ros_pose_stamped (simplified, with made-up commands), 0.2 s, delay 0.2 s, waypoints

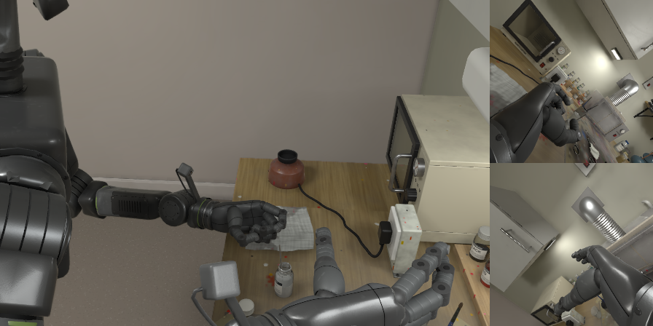R 412 -402 360, 70 72 -1, 71 -69 13, 96, tips 15 -12 123, 21 106 124, 4 106 125, -13 107 122, -28 104 102. L 427 -89 103, 11 -99 4, -99 -11 -8, 18, tips 17 -24 106, 17 -70 107, 6 -43 74, -10 -40 66, -22 -39 60. Camera 158 -698 706, 29 78 -55, 94 -35 0
right_pose: {position: {x: 0.4123, y: -0.4020, z: 0.3601}, orientation: {x: -0.635, y: -0.319, z: -0.665, w: 0.230}}
right_gripper: {position: 0.0960}
right_thumb: {thumb_x: 0.0149, thumb_y: -0.0120, thumb_z: 0.1231}
right_index: {index_x: 0.0211, index_y: 0.1056, index_z: 0.1242}
right_middle: {middle_x: 0.0039, middle_y: 0.1063, middle_z: 0.1253}
right_ring: {ring_x: -0.0126, ring_y: 0.1067, ring_z: 0.1216}
right_little: {little_x: -0.0282, little_y: 0.1043, little_z: 0.1022}
left_pose: {position: {x: 0.4275, y: -0.0893, z: 0.1030}, orientation: {x: 0.494, y: -0.483, z: 0.557, w: 0.460}}
left_gripper: {position: 0.0178}
left_thumb: {thumb_x: 0.0171, thumb_y: -0.0239, thumb_z: 0.1062}
left_index: {index_x: 0.0170, index_y: -0.0701, index_z: 0.1074}
left_middle: {middle_x: 0.0060, middle_y: -0.0433, middle_z: 0.0744}
left_ring: {ring_x: -0.0097, ring_y: -0.0402, ring_z: 0.0663}
left_little: {little_x: -0.0216, little_y: -0.0389, little_z: 0.0597}

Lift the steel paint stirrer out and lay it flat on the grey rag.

right_pose: {position: {x: 0.4122, y: -0.4016, z: 0.3603}, orientation: {x: -0.635, y: -0.320, z: -0.665, w: 0.229}}
left_pose: {position: {x: 0.4281, y: -0.0961, z: 0.0995}, orientation: {x: 0.496, y: -0.484, z: 0.556, w: 0.459}}
left_gripper: {position: 0.0185}
left_thumb: {thumb_x: 0.0172, thumb_y: -0.0238, thumb_z: 0.1062}
left_index: {index_x: 0.0164, index_y: -0.0712, index_z: 0.1069}
left_middle: {middle_x: 0.0060, middle_y: -0.0433, middle_z: 0.0750}
left_ring: {ring_x: -0.0098, ring_y: -0.0403, ring_z: 0.0662}
left_little: {little_x: -0.0214, little_y: -0.0387, little_z: 0.0592}
